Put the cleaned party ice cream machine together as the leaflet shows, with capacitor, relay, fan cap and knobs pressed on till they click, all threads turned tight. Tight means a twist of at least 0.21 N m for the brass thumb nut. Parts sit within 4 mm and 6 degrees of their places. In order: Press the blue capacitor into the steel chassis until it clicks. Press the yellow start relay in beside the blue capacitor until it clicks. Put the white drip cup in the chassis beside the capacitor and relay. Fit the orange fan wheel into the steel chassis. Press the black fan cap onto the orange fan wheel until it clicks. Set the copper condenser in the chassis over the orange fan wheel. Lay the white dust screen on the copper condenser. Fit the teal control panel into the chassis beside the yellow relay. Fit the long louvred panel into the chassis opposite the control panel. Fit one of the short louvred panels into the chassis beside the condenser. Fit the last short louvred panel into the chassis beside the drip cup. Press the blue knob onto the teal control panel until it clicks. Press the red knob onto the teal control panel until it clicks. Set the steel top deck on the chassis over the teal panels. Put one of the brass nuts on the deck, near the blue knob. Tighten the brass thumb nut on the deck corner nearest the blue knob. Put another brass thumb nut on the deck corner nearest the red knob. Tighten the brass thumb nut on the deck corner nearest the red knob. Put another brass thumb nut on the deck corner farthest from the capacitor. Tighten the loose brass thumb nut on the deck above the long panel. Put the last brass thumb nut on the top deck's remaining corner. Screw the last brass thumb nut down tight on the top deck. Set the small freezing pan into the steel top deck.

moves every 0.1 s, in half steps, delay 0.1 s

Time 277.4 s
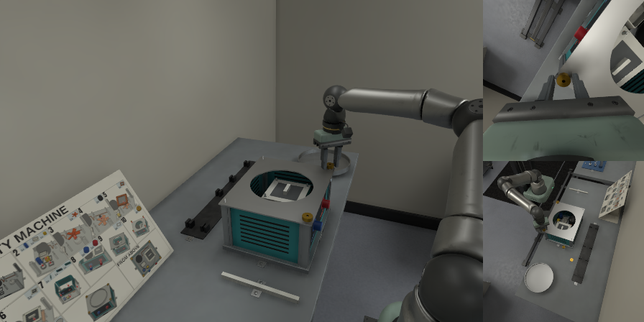C526 R568625480500600500404500471035e628565412

hold
R500500500500508500466
R500500500500548500500
R500500500500588500500e486474491
R500500500500606500500
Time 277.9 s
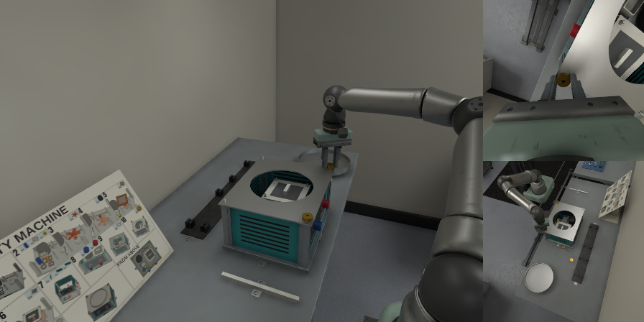C526 R568625480500600500400500496027e627563411

R500500500500610500500e483470489
R500500500500610500500
R500500500500610500500
R500500500499610498500e476470488
R500500500499610498500
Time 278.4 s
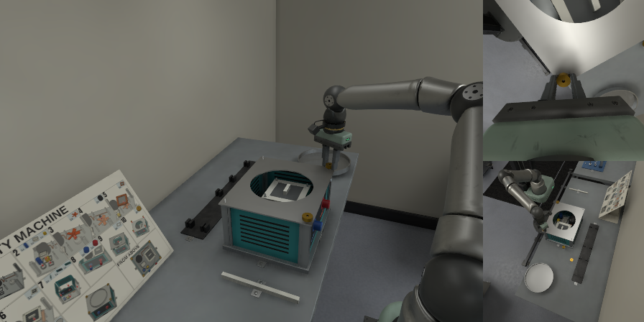C526 R568625480500600500457500590027e621553407

R500500500500610500500
R500500500500610500500e474474489
R500500500500610500500
R500500500500610500500
R500500500500608500500e473478492
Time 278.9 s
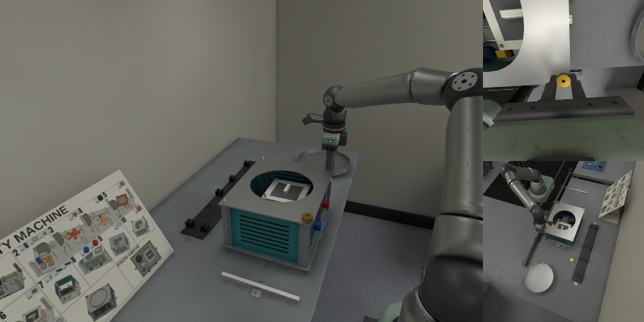C526 R568626480500600500549500587027e614546404

R500500500500608500500
R500500500498610501500
R500500500498610501500e470484491
R500500500500610500500
R500500500500610500500e471486493
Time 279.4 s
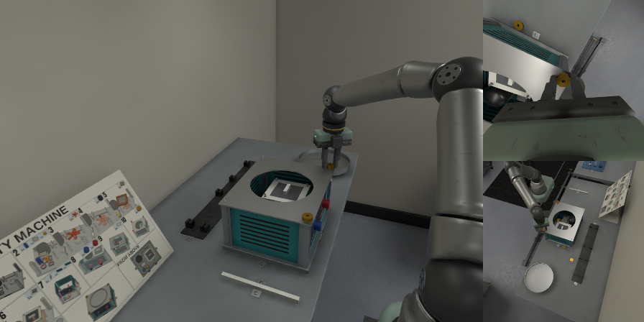C526 R568626480500600500599500490027e604540401

R500500500500610500500
R500500500500610500500
R500500500500610500500e474488493
R500500500500610500500
R500500500500608500500
